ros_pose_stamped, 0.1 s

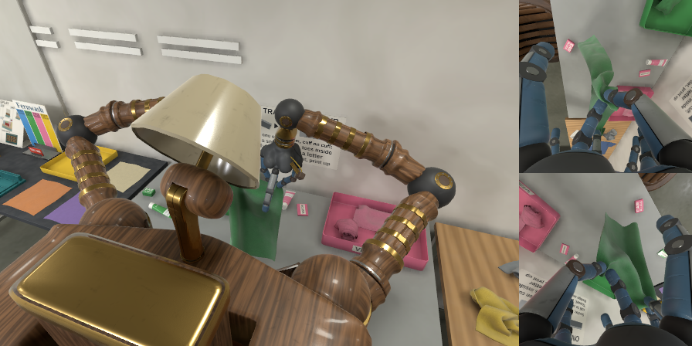R 528 -9 1270, 14 14 -98, -2 99 14, 2, tips 0 -11 179, 115 0 177, 3 10 178, -116 0 177. L 527 150 1274, 14 -19 -97, 61 79 -7, 1, tips 0 10 179, 115 0 177, -3 -11 180, -116 0 177. Base. Camera -249 -229 1908, 75 27 -60, 34 -94 -1
right_pose: {position: {x: 0.5280, y: -0.0093, z: 1.2701}, orientation: {x: -0.004, y: 0.995, z: 0.072, w: 0.071}}
right_gripper: {position: 0.0015}
right_thumb: {thumb_x: 0.0000, thumb_y: -0.0115, thumb_z: 0.1787}
right_index: {index_x: 0.1154, index_y: -0.0001, index_z: 0.1770}
right_middle: {middle_x: 0.0029, middle_y: 0.0097, middle_z: 0.1785}
right_ring: {ring_x: -0.1156, ring_y: 0.0002, ring_z: 0.1773}
left_pose: {position: {x: 0.5268, y: 0.1497, z: 1.2742}, orientation: {x: 0.315, y: 0.942, z: -0.068, w: 0.096}}
left_gripper: {position: 0.0010}
left_thumb: {thumb_x: 0.0000, thumb_y: 0.0096, thumb_z: 0.1789}
left_index: {index_x: 0.1153, index_y: 0.0001, index_z: 0.1769}
left_middle: {middle_x: -0.0033, middle_y: -0.0110, middle_z: 0.1795}
left_ring: {ring_x: -0.1155, ring_y: -0.0002, ring_z: 0.1766}
base: {forward: 0.0000, left: 0.0000, turn_left: 0.000}

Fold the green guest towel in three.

right_pose: {position: {x: 0.5360, y: -0.0105, z: 1.2695}, orientation: {x: -0.004, y: 0.995, z: 0.072, w: 0.071}}
right_gripper: {position: 0.0000}
right_thumb: {thumb_x: 0.0000, thumb_y: 0.0041, thumb_z: 0.1692}
right_index: {index_x: 0.1159, index_y: -0.0002, index_z: 0.1768}
right_middle: {middle_x: 0.0001, middle_y: -0.0122, middle_z: 0.1645}
right_ring: {ring_x: -0.1155, ring_y: 0.0002, ring_z: 0.1774}
left_pose: {position: {x: 0.5349, y: 0.1485, z: 1.2735}, orientation: {x: 0.315, y: 0.942, z: -0.068, w: 0.096}}
left_gripper: {position: 0.0000}
left_thumb: {thumb_x: 0.0000, thumb_y: -0.0065, thumb_z: 0.1687}
left_middle: {middle_x: -0.0005, middle_y: 0.0138, middle_z: 0.1635}
left_ring: {ring_x: -0.1152, ring_y: -0.0002, ring_z: 0.1767}
base: {forward: 0.0001, left: -0.0001, turn_left: 0.000}
